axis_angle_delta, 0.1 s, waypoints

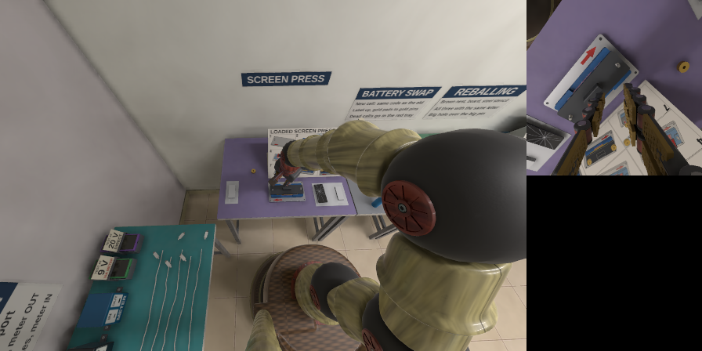R 454 71 795, 23 3 -97, 71 68 19, 29. Camera 43 187 1505, 53 -4 -85, -8 -100 0

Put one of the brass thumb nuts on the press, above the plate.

position: 2.1 2.7 0.1; rotation: -0.24 -0.22 0.94 50.9; gripper: 4.1
